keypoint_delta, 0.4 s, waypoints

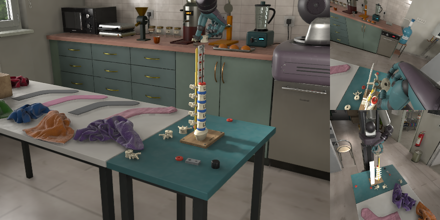R 134 181 1308, -23 94 23, 70 0 71, 17, tips 17 25 107, 17 68 108, 7 45 62, -10 43 56, -22 41 51. Base. Camera 561, 0 32 95, 100 1 0

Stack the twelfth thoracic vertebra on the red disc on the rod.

R495502497509500510488500488t500507497i501491496m500500500r500500500l501500500 B500500500
